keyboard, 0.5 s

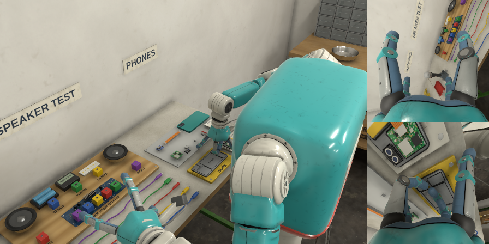R 117 884 1093, -1 100 1, -38 0 -92, 5, tips 0 -9 112, 82 0 119, 0 9 112, -82 0 119. L -134 552 495, -55 30 78, 82 38 44, 126, tips 0 73 123, 73 0 123, 0 -73 123, -73 0 123. Base. Camera 902, -1 56 83, 100 2 0

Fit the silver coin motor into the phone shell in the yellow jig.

R> a2 f2 w1 x5
